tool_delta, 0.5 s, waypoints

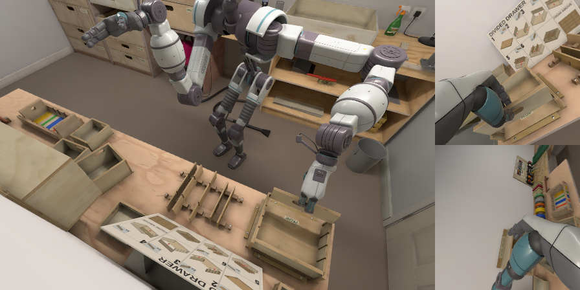R -379 311 743, -3 -8 -100, -95 32 1, 119, tips 21 -14 152, 30 130 154, 6 130 155. L 332 695 315, 9 99 -9, 42 4 91, 6, tips 21 -42 153, 28 -68 154, 6 -70 154. Base. Camera 849, 2 77 64, 100 -3 0

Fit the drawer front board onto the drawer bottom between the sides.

R500500501500500500500t500500500 L496501502500500500494t504479493i501518492m500503500 B500501500
